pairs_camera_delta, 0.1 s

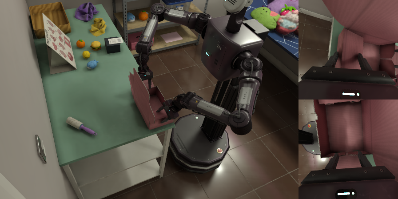R -29 -74 1592, 6 84 54, -92 26 -31, 61. L 70 103 1464, -58 46 67, -36 -89 30, 63. Base. Camera 2015, 4 -66 -75

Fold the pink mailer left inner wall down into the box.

R: position x=+1 y=+8 z=+15 rotation rx=+1.1 ry=+0.6 rz=-0.6 grip=+2 | L: position x=-5 y=+8 z=+13 rotation rx=-11.8 ry=+5.3 rz=-4.7 grip=-2 | base forward=+0 left=+0 turn_left=+0.0
